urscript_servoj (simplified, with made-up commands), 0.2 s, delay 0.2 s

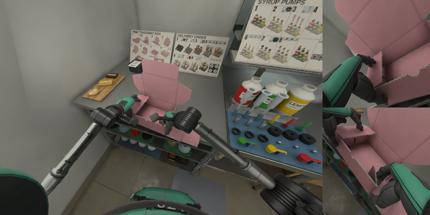R joints 31 24 -52 120 18 -84 56, 402 30 51, -9 21 -97, 98 17 -5, 32, tips 15 23 124, 24 70 125, 6 69 125, -10 41 66, -21 39 60. L joints -1 32 -10 127 10 -54 22, 486 211 68, 38 -2 -93, -92 15 -38, 93, tips 14 1 125, 24 -108 123, 6 -106 123, -10 -42 59, -21 -40 53. Torso joints 274. Base. Head 7 42. Camera 116 16 509, 68 9 -73, 12 -99 -1
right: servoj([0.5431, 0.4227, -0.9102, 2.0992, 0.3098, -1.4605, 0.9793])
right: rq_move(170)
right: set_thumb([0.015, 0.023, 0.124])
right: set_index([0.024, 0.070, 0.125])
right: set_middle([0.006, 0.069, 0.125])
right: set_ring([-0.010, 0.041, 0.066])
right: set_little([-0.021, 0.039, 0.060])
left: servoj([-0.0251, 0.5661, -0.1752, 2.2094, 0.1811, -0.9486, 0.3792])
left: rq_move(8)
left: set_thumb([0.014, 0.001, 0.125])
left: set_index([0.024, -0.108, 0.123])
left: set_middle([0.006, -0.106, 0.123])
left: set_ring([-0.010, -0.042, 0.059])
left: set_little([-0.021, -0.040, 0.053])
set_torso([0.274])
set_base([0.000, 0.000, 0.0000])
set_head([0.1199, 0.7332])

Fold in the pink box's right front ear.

right: servoj([0.5891, 0.3496, -0.9377, 2.0469, 0.2980, -1.5293, 1.0003])
right: rq_move(214)
right: set_thumb([0.016, 0.034, 0.122])
right: set_index([0.023, 0.066, 0.124])
right: set_middle([0.006, 0.063, 0.123])
right: set_ring([-0.010, 0.041, 0.063])
right: set_little([-0.020, 0.039, 0.057])
left: servoj([0.0026, 0.5695, -0.1965, 2.1698, 0.2131, -0.9893, 0.3675])
left: rq_move(48)
left: set_thumb([0.015, -0.002, 0.126])
left: set_index([0.023, -0.097, 0.127])
left: set_middle([0.006, -0.094, 0.126])
set_torso([0.273])
set_base([0.000, 0.000, 0.0002])
